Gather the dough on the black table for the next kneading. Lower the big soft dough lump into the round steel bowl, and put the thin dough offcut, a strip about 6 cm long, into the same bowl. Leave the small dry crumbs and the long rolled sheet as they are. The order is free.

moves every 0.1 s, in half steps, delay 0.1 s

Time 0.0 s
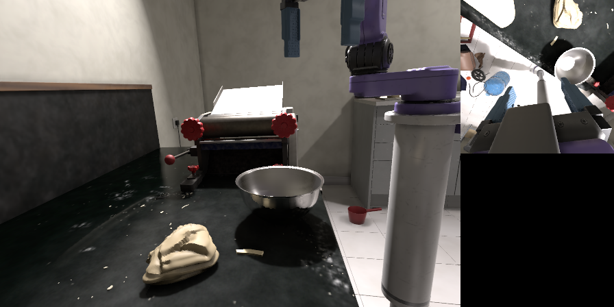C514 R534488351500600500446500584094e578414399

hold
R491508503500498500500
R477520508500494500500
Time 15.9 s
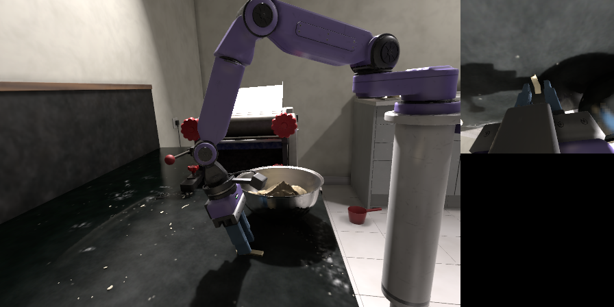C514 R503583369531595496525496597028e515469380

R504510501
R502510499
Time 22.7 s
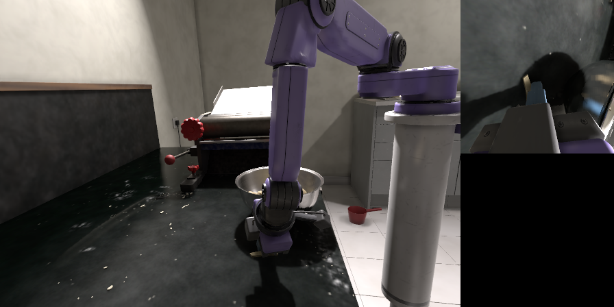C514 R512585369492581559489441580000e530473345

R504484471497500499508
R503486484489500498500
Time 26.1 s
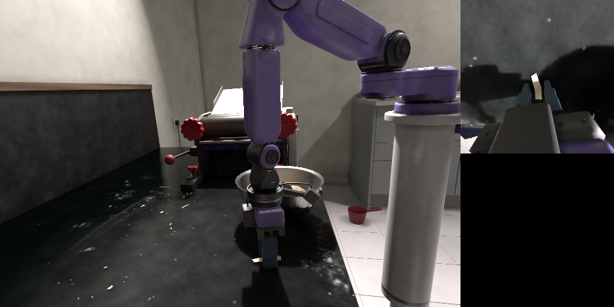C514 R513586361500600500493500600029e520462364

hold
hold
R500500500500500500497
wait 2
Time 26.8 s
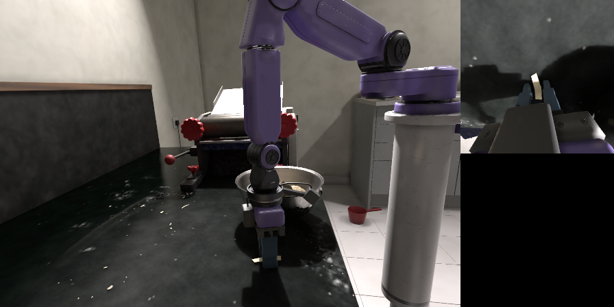C514 R513586361500600500493500600023e520462364

hold
R500500500500500500497
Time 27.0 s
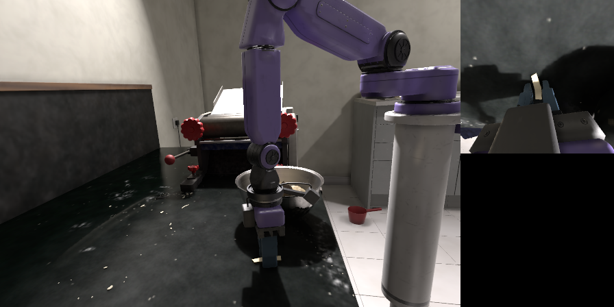C514 R513586361500600500493500600020e520462364

hold
R500500500500500500497
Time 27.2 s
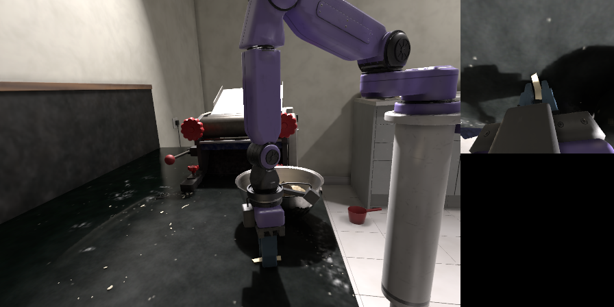C514 R513586361500600500493500600020e520462364

hold
R499500498500500500497
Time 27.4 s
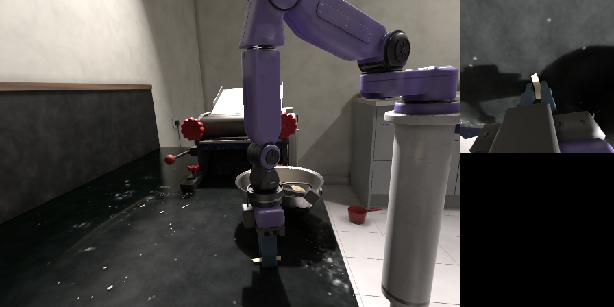C514 R513586361500600500493500600017e520462364

hold
R500500500
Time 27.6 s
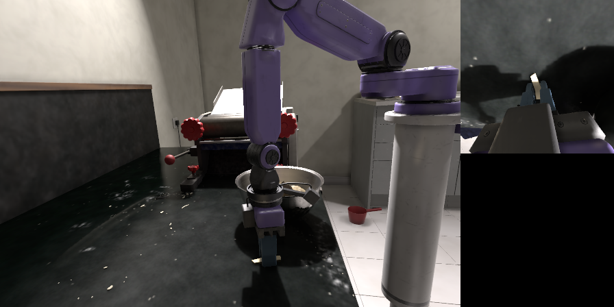C514 R513586361500600500493500600015e521462364

hold
hold
hold
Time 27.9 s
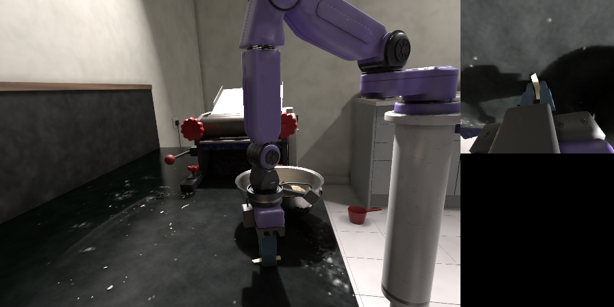C514 R513586361500600500493500600014e521462364

R500484500500500500497
R500464500500500500496
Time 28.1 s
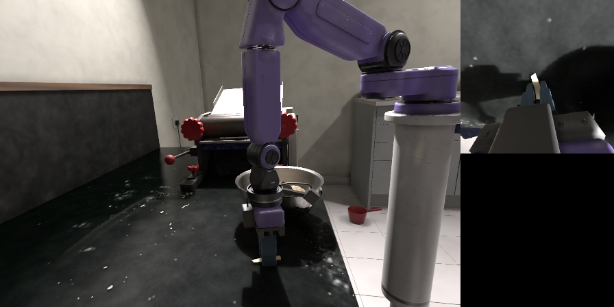C514 R513585361500600500493500600014e521461365

R500440500500496500509
R500422500500494500500
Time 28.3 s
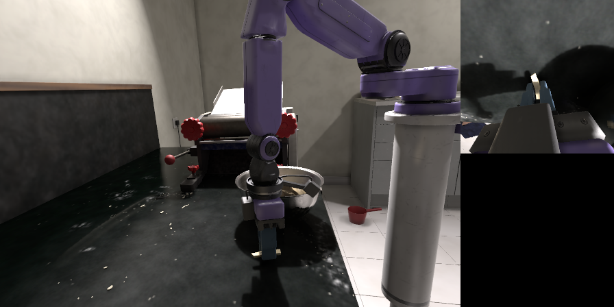C514 R513576361500600500491500600015e523455366

R500412500500494500500
R503408503499492498509
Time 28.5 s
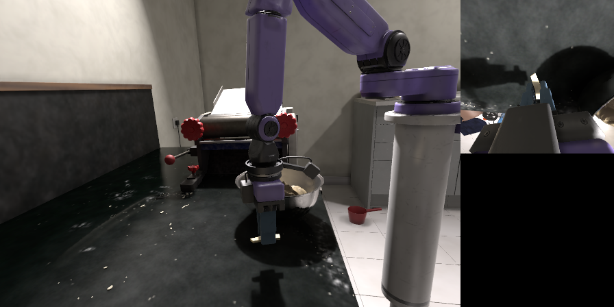C514 R513569361499600500490500599015e528446368

R509410520499490498500
R518420540500490500500
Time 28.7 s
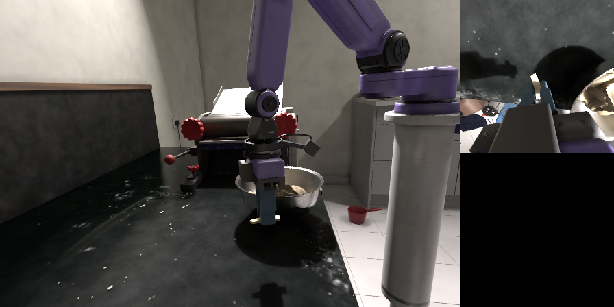C514 R514558363500600500486500599015e534437372

R528444562502490499509
R536468576502490499500
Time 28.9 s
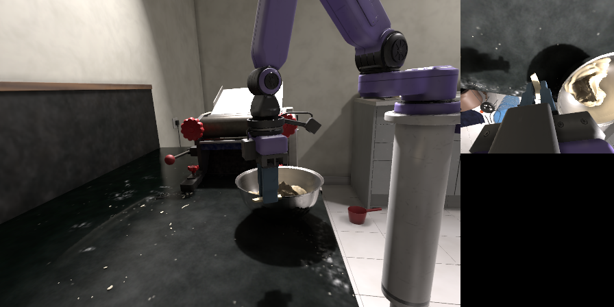C514 R517552369500600500482500598016e539431378

R539488586500490500500
R540500588500492500500
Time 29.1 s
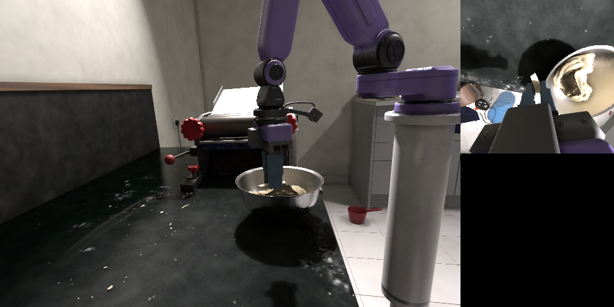C514 R522550379500600500478500598015e540428385

R538504582500494500500
R535506575502494499500
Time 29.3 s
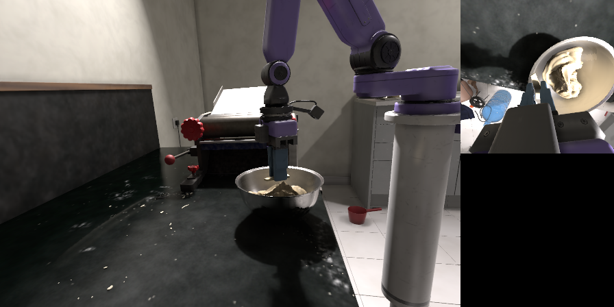C514 R526550388500600500476500597015e540427391

R526506556502494499500
R517504536
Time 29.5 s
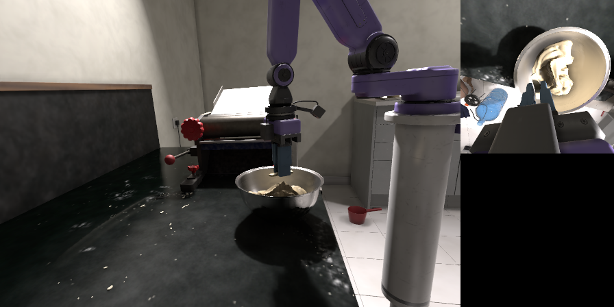C514 R529551395500600500473500596015e540427396

R509502518500500500497
R501500504500500500496
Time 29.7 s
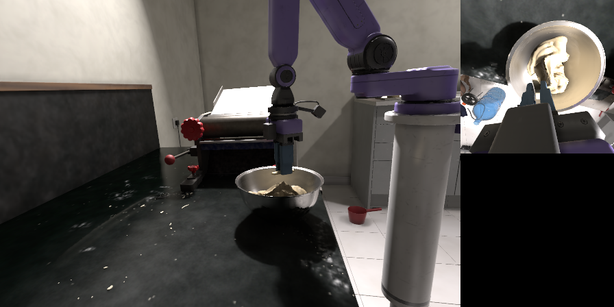C514 R530552397500600500473500596015e540428398

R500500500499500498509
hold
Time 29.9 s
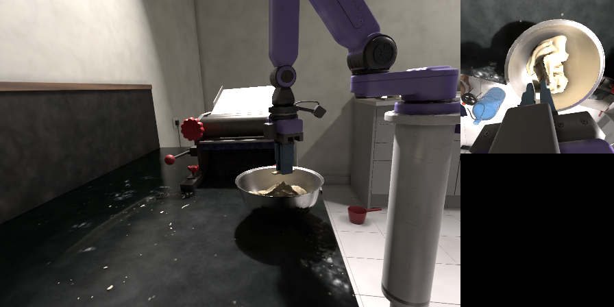C514 R530551397500600500473500596015e540428398

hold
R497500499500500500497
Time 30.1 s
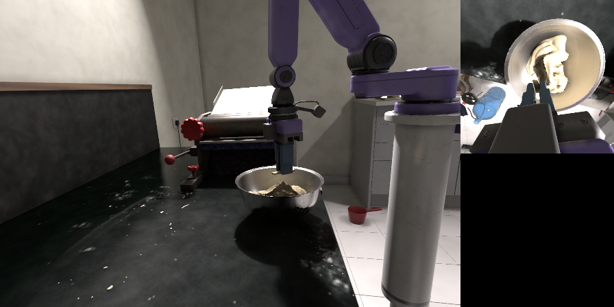C514 R530552397500600500473500596014e540428398

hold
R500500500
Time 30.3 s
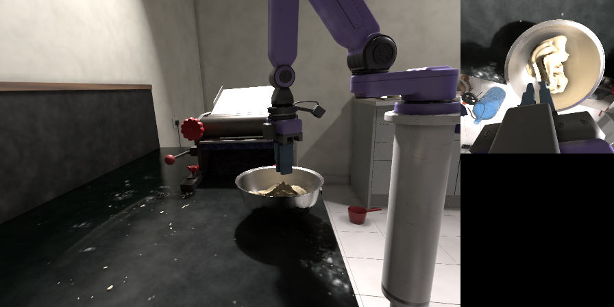C514 R530552397500600500473500596010e540428398

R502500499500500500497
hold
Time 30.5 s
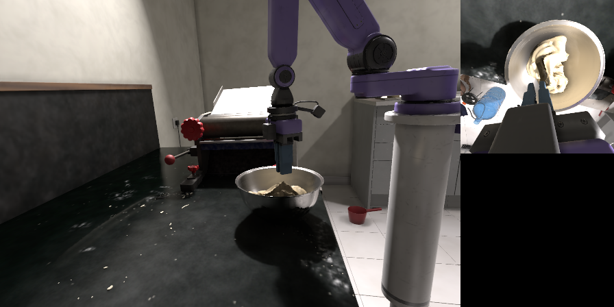C514 R530552397500600500473500596004e540428398

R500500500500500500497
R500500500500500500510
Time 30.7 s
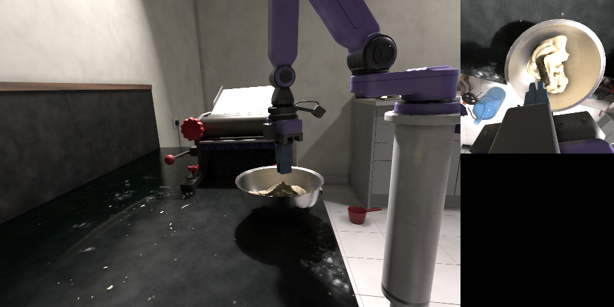C514 R530552397500600500473500596000e540428398

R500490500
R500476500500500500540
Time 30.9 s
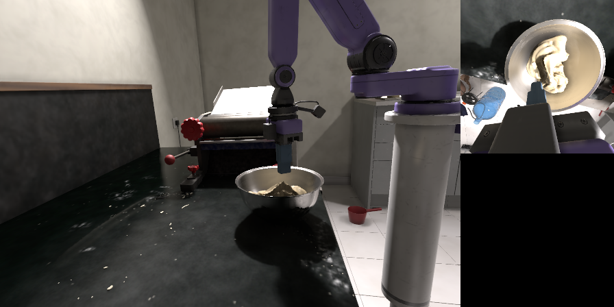C514 R530551397500600500473500596000e541427398

R500458500500500500540
R500440500500500500540
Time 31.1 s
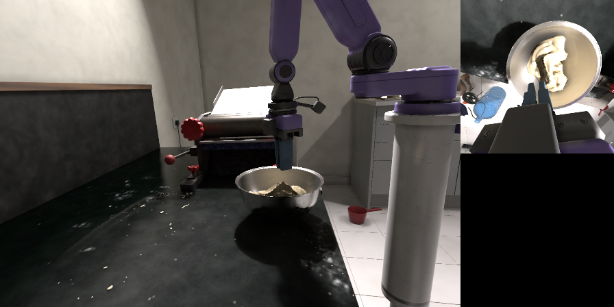C514 R530546397500600500473500596039e546423399

R500430500500500500540
R500430500500500500540
